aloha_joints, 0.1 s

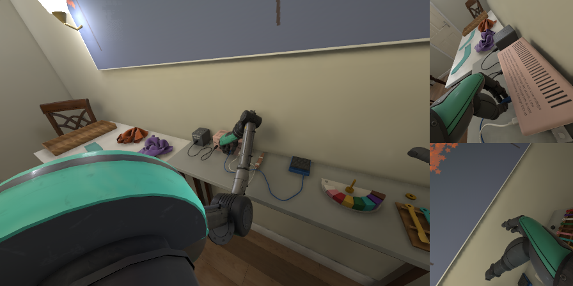R joints 23 16 -37 140 -20 -51 126, 465 24 1153, 51 85 16, 85 -52 4, 96, tips 15 -12 123, 21 106 124, 4 106 125, -13 107 122, -28 104 102. L joints 45 5 31 84 -55 -106 70, 466 539 867, 6 4 -100, 50 -87 0, 5, tips 14 -38 124, 24 -58 126, 6 -57 125, -10 -43 56, -22 -42 51. Torso joints 230. Base. Head 56 28. Camera 115 75 1301, 43 73 -54, 82 -57 -12
[0.788, 0.088, 0.544, 1.473, -0.955, -1.843, 1.224, 0.05, 0.014, -0.038, 0.124, 0.024, -0.058, 0.126, 0.006, -0.057, 0.125, -0.010, -0.043, 0.056, -0.022, -0.042, 0.051, 0.404, 0.277, -0.650, 2.444, -0.346, -0.889, 2.206, 1.00, 0.015, -0.012, 0.123, 0.021, 0.106, 0.124, 0.004, 0.106, 0.125, -0.013, 0.107, 0.122, -0.028, 0.104, 0.102, 0.230, 0.000, 0.000, 0.000, 0.969, 0.494]

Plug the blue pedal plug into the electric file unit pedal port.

[0.810, 0.097, 0.541, 1.434, -0.954, -1.832, 1.239, 0.00, 0.017, -0.057, 0.116, 0.022, -0.047, 0.122, 0.006, -0.048, 0.121, -0.010, -0.043, 0.056, -0.022, -0.042, 0.051, 0.405, 0.276, -0.649, 2.440, -0.345, -0.888, 2.206, 1.00, 0.015, -0.012, 0.123, 0.021, 0.106, 0.124, 0.004, 0.106, 0.125, -0.013, 0.107, 0.122, -0.028, 0.104, 0.102, 0.230, 0.000, 0.000, 0.000, 0.968, 0.494]
